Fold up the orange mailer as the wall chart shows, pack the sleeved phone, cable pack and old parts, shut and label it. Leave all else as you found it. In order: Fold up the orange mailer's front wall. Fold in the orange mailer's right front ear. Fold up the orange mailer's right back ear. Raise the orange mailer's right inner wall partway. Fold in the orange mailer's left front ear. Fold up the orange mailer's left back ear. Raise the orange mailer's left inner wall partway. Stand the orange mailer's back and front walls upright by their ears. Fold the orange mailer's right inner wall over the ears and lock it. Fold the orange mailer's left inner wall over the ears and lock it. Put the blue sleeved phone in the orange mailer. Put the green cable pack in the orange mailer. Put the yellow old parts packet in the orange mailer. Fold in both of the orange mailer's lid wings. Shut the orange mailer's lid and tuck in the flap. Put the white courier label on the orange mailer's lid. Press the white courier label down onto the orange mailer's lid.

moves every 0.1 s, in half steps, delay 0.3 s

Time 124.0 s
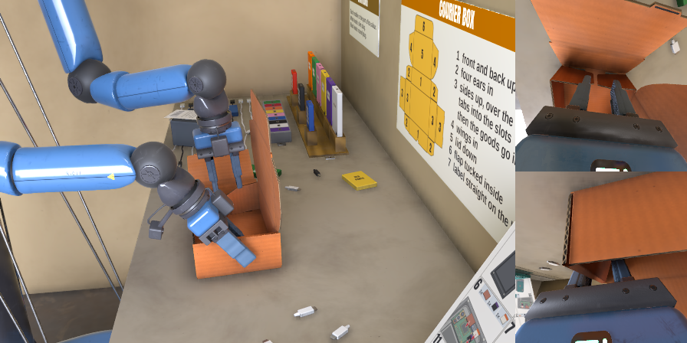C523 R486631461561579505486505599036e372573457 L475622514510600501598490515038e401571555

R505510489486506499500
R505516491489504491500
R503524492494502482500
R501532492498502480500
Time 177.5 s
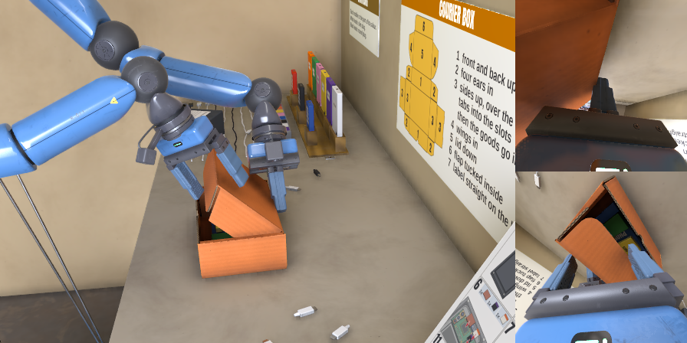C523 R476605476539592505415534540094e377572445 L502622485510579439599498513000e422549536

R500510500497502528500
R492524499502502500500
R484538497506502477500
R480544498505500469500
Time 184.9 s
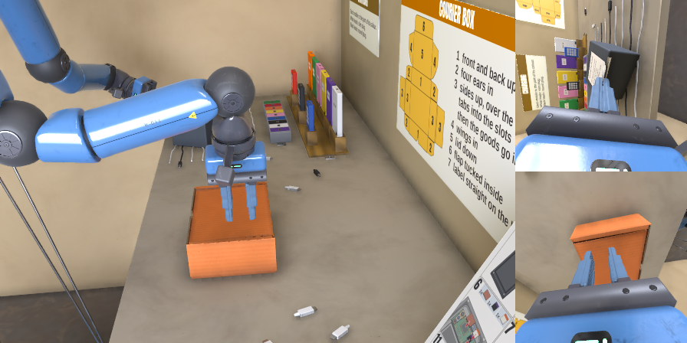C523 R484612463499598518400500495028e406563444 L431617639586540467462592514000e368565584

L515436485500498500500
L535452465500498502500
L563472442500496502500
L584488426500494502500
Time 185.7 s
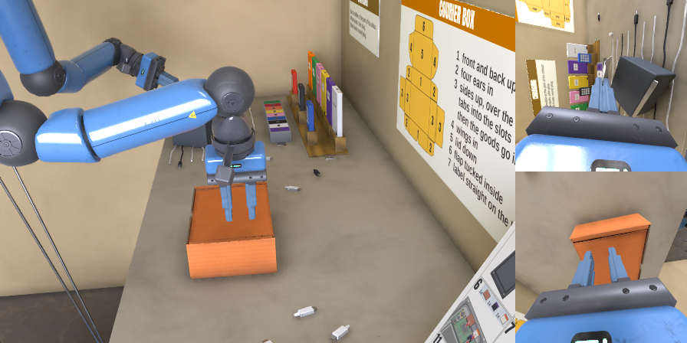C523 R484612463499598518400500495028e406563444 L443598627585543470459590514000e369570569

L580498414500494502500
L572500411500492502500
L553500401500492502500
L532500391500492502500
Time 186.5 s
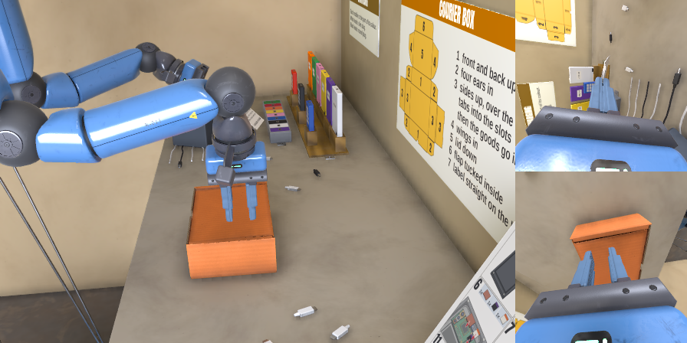C523 R484612463499598518400500495028e406563444 L475598588585548480453588510000e363573548

L497502380500492502500
L497502378500492502500
L497500380500490500500
L497500378500490500500
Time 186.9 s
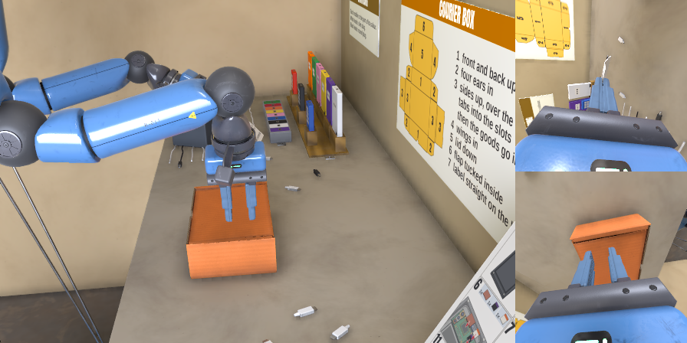C523 R484612463499598518400500495028e406563444 L475598561586550487450587507000e349572543

L499500378498492502500
L499502378498492502500
L499502378500490502500
L499500378500490502500
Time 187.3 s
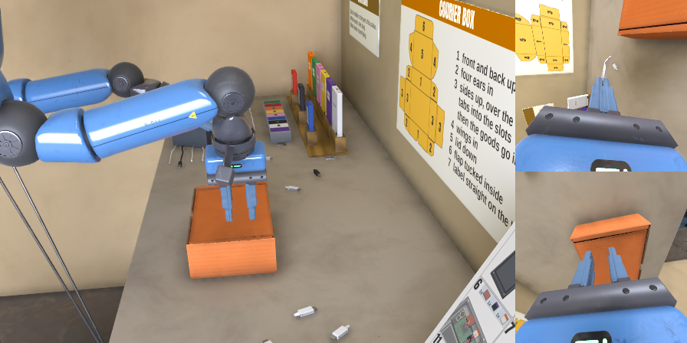C523 R484612463499598518400500495028e406563444 L474598534586551493449586504000e345571550

L499500378498492502500
L497504384498492504500
L495514406500492504500
R500500502 L492526432
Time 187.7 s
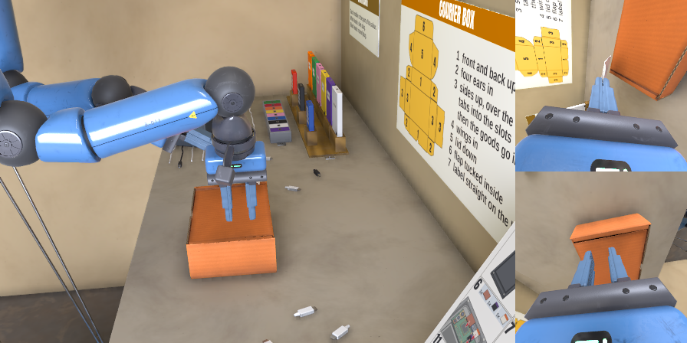C523 R484612463499598518400500495028e406563444 L474599508585552499448585501000e357573551

R499500512 L487540465
R498500526 L483546490498500500500
R496502549 L480546502
R496504569 L480542502
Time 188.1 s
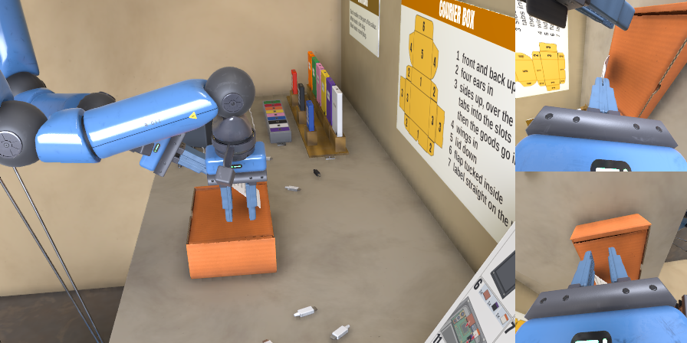C523 R484612463499598518400500495028e406563444 L473602486584553504447585498000e368573541

R497506579 L484538499
R497508579 L490536499
R497516556 L496522500
R499524528 L498506500500500500513
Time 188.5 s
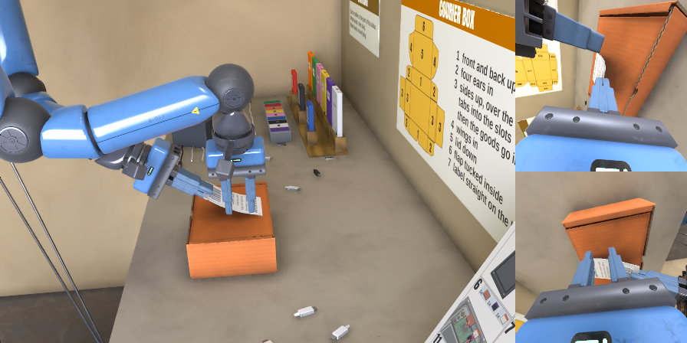C523 R483613473499598518400500495028e406562448 L469612485585553504447585497000e366573542

R501530510 L498498500
R500530502 L500494500
R498520500
hold
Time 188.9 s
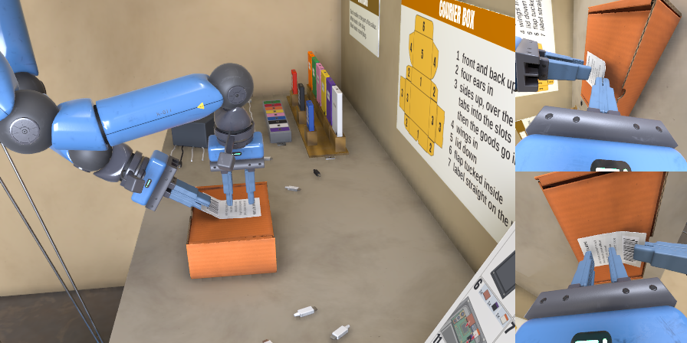C523 R483616486499598517400500495028e407561452 L468616485585553504447585497000e366573542

hold
hold
hold
hold
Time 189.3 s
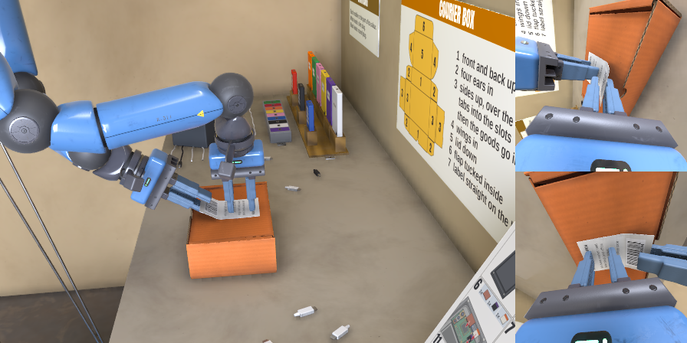C523 R483619486500598518400501495029e407561452 L468616485585553504447585497013e366573542

L484496499
R498506500 L466492501500500500503
R490492499 L461488512
R478476500 L463486530502500500514
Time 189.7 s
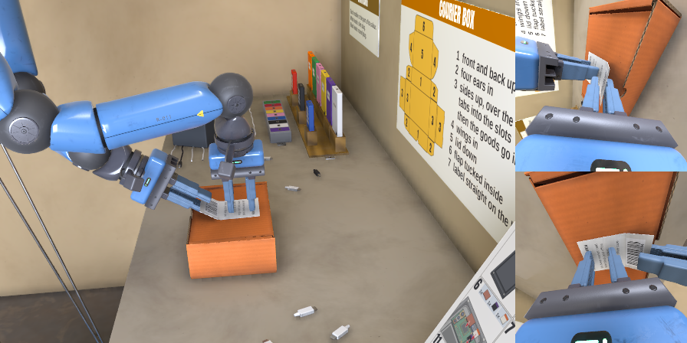C523 R483619486500598518400501495028e407561452 L468616485585553504447585497013e366573542

R458478500 L467482557
R440494498 L472478583500498500524
R453516496 L475476595
R480530498 L477476597500500498510
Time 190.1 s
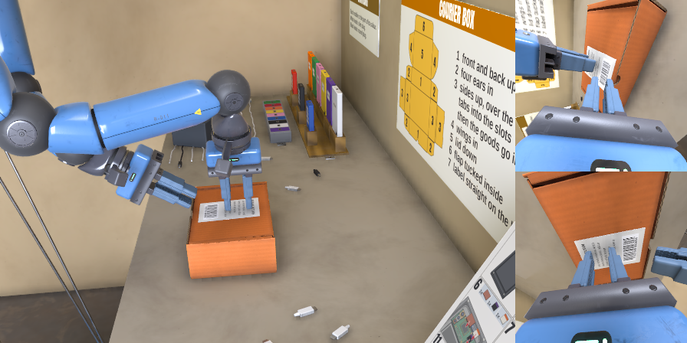C523 R481617486499598518400500495028e405562452 L460613488584553504447585498013e361573548

R496524500 L480478592
L483480582500500500503
R502508500 L487486559
L493492537
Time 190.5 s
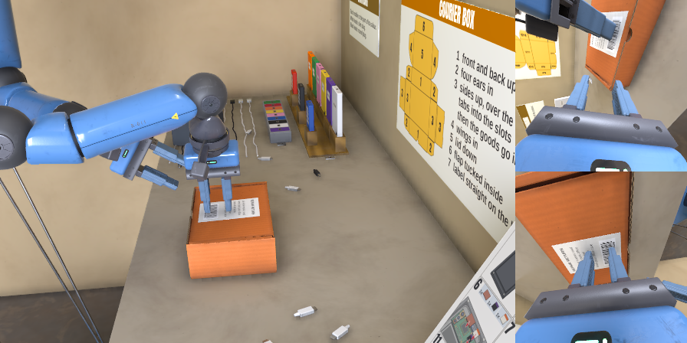C523 R472620485499598518400500495028e397566450 L454608508585553504447585497047e348571561

L498496518
hold
hold
hold
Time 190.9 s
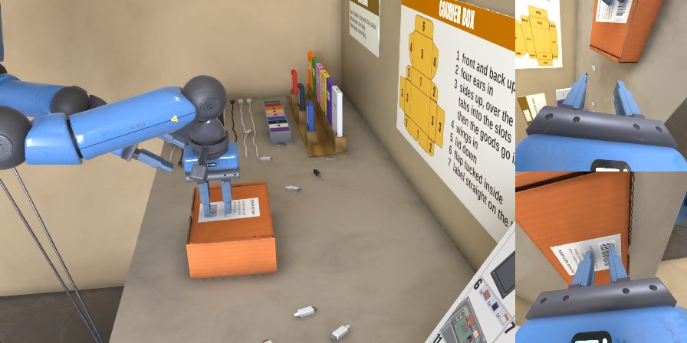C523 R472620485500598518400501495028e397566450 L450605521585553504447585497050e337568566

hold
R502488500
R499470494500500500511
R493456467499502494500 L502500500
R480456432499502488524
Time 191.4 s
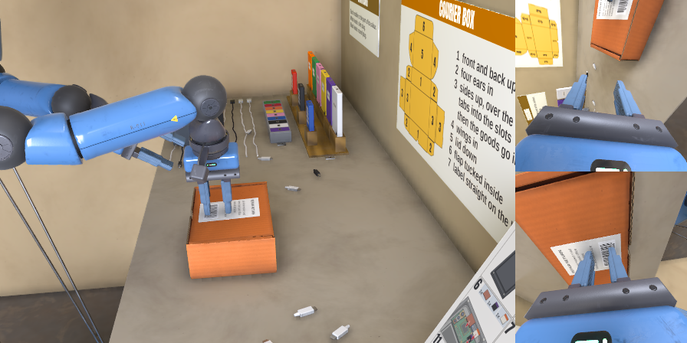C523 R472620485500598518400500495028e397566450 L450605522585553504447585497050e336567566

R469460408500502482500
R466464397502502480537
R466466395500500480500
R471470402500500482513
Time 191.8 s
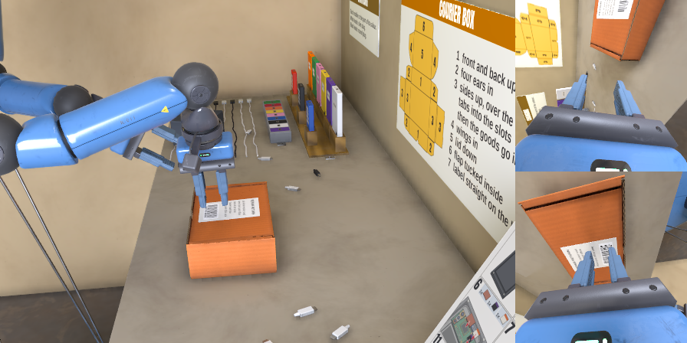C523 R471612478504598517400505496028e392568447 L451605522584553504447585497050e336568566

R479478428499502486500
R488486455499502492500
R494494478500500496500
hold
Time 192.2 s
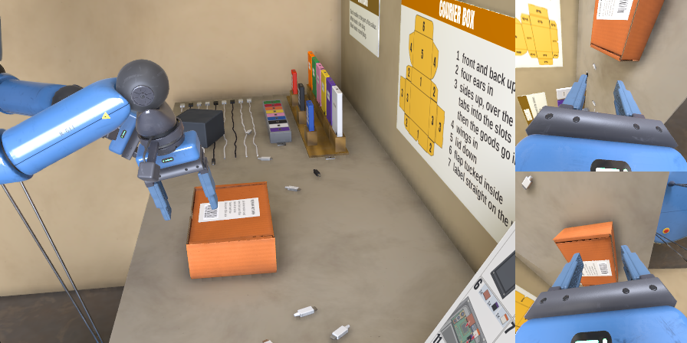C523 R463604456519596519402520497070e376572440 L451605522585553504447585497050e336567566

hold
hold
hold
hold
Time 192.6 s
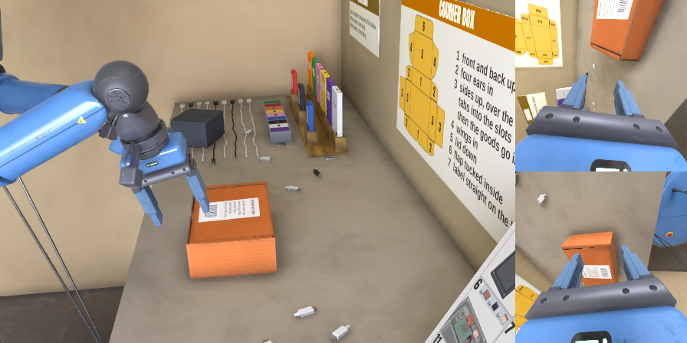C523 R462603450523596518403524497070e373573439 L451605522585553504447585497050e336567566

hold
hold
hold
hold
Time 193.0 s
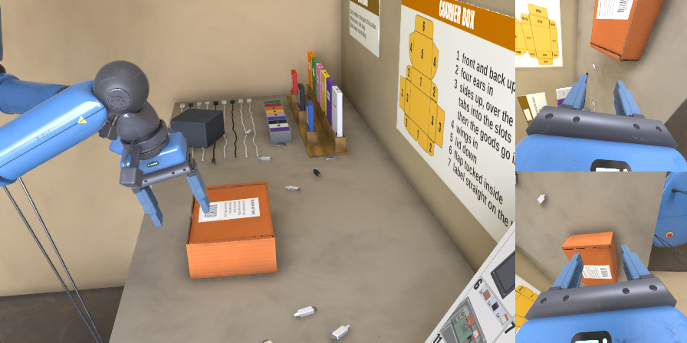C523 R462603450523596518403524497070e373573439 L451605522585553504447585497050e336567566

hold
hold
hold
hold
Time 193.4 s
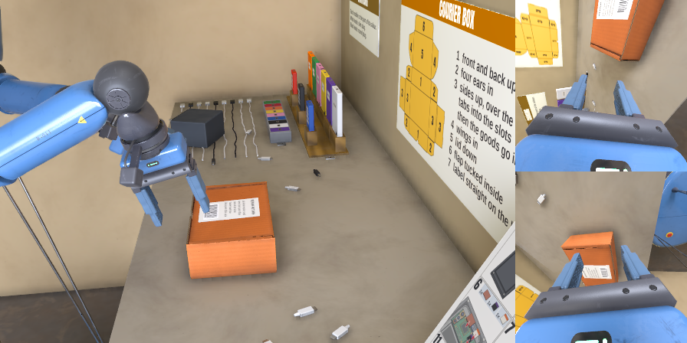C523 R462603450523596518403524497070e373573439 L451605522585553504447585497050e336567566

done
